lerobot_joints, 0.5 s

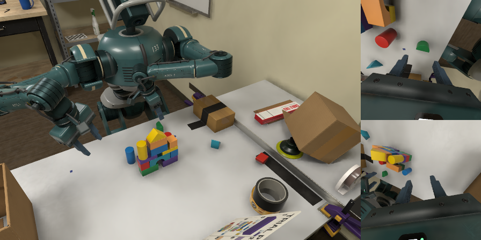R joints 100 67 -78 98 114 -103 7, 422 -307 238, -5 29 -95, 51 -81 -28, 47. L joints 97 1 -92 121 102 -99 28, 227 1 109, 1 27 -96, -100 4 1, 64. Torso joints 263. Base. Camera 999 -353 744, -67 41 -63, 52 85 0
{"right_j1.pos": 100.4, "right_j2.pos": 66.5, "right_j3.pos": -77.6, "right_j4.pos": 98.0, "right_j5.pos": 113.9, "right_j6.pos": -103.2, "right_j7.pos": 7.1, "right_grip.pos": 42, "left_j1.pos": 96.5, "left_j2.pos": 0.7, "left_j3.pos": -91.8, "left_j4.pos": 121.1, "left_j5.pos": 102.4, "left_j6.pos": -99.2, "left_j7.pos": 27.8, "left_grip.pos": 58, "t1.pos": 262.6, "forward.pos": 0.0, "left.pos": 0.0, "turn_left.pos": 0.0}

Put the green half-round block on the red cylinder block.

{"right_j1.pos": 100.6, "right_j2.pos": 66.4, "right_j3.pos": -78.8, "right_j4.pos": 86.1, "right_j5.pos": 111.5, "right_j6.pos": -106.7, "right_j7.pos": 17.1, "right_grip.pos": 42, "left_j1.pos": 94.7, "left_j2.pos": -1.0, "left_j3.pos": -95.0, "left_j4.pos": 121.2, "left_j5.pos": 99.0, "left_j6.pos": -97.9, "left_j7.pos": 26.8, "left_grip.pos": 58, "t1.pos": 262.6, "forward.pos": -0.1, "left.pos": 0.0, "turn_left.pos": 0.0}
